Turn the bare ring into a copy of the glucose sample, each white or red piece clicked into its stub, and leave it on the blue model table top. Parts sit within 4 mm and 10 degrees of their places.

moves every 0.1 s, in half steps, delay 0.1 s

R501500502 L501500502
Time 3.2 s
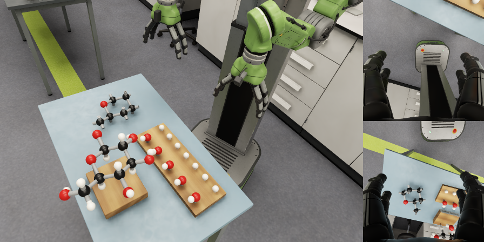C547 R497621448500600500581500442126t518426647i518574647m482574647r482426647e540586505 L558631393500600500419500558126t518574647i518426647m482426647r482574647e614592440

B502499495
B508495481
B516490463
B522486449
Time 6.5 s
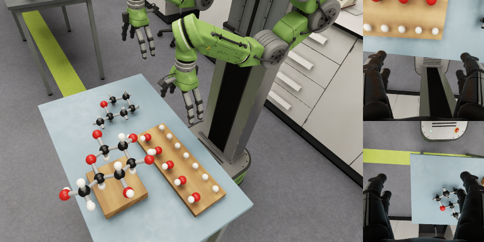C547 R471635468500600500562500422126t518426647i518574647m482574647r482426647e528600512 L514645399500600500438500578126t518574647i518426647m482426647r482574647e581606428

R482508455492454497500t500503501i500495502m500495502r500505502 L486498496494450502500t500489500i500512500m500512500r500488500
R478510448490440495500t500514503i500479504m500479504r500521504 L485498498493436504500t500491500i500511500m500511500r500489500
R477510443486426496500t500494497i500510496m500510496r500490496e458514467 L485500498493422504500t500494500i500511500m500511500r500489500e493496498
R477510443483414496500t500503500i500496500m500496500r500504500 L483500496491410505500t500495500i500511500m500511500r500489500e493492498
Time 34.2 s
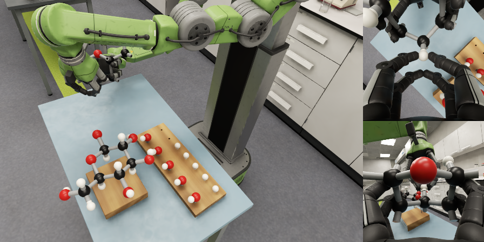C547 R445626413494458409401512501093t517443646i518552645m482554645r482450646e516634504 L445628394500594535598507480014t518514646i518485646m482494643r482506643e516578401

L505506509t500468481i500544471m500533476r500467476
L506510513t501468480i500544470m500533475r500467476
L506512516t501468480r500467476
L506514519i500544470m500533476
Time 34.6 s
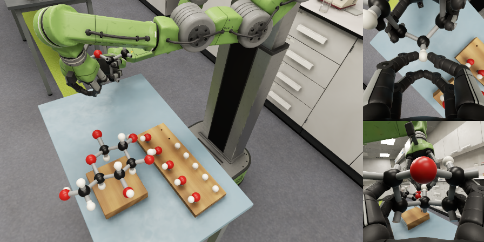C547 R445627413494459409401512501093t517443646i518552645m482553645r482450646e516634504 L445629395500594535598508480012t518513646i518485646m482495643r482505643e516579402

L506516519
L506516519
hold
L506510516
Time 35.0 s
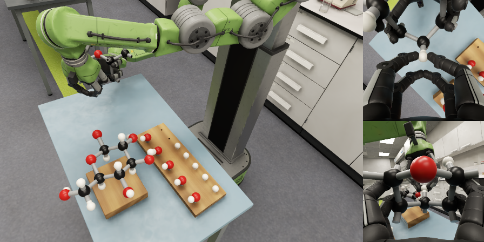C547 R445628414494460409401513501093t517443646i518552645m482553645r482451645e517634504 L445630396500594534598508480012t518513646i518485646m482495643r482505643e517581403

hold
hold
L504502507
L503496500
L503492495
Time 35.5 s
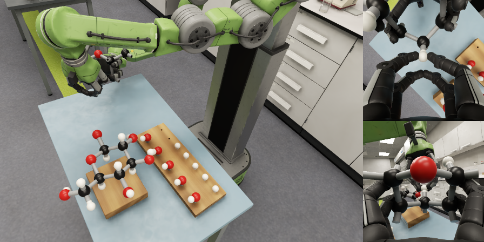C547 R445627414494460409401512501093t517443646i518552645m482553645r482451645e517634504 L445630396500594535598508480012t518513646i518485646m482495643r482505643e516580403

L502488493
L502488493
L503490495
Lt500471483i500542473m500530479r500470479
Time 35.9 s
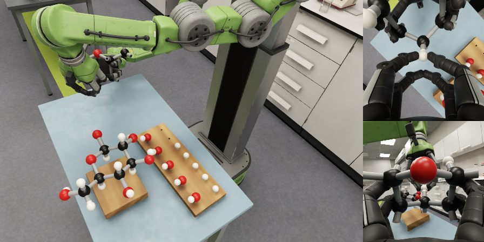C547 R445626412494458409401512501093t517443646i518552645m482553645r482451645e516634504 L445628394500594535598507479012t519513646i518485646m482495643r482505643e516578401

L503494497t500476487i500536479m500524485r500476485
Lt500473485i500540476m500528482r500472482
Lt500470483i500543472m500531478r500469478
Lt500475487i500536479m500526483r500474483
L503498500t500491496i500513495m500510495r500490495
L504498502t500501500i500499500m500499500r500501500
Lt500501500i500499500m500499500r500501500
L503494497t500502500i500499500m500499500r500501500
